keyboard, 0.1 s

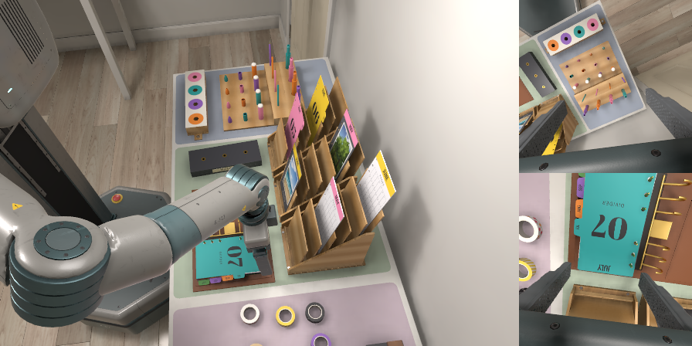R -30 859 386, 9 100 0, -10 1 99, 110. L -61 489 984, 0 100 0, 18 0 98, 128. Camera 909, -4 82 57, 100 5 0

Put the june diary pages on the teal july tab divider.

R> d5 r20 w1 l4
